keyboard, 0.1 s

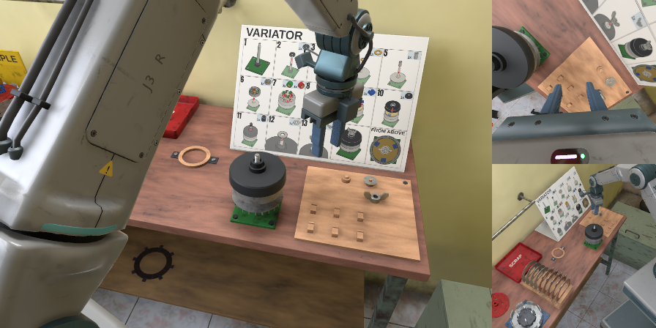R 148 445 584, 0 100 -1, 78 0 62, 42. Camera 578, -1 64 77, 100 2 0

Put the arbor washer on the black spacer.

> d22 f12 w6 q2
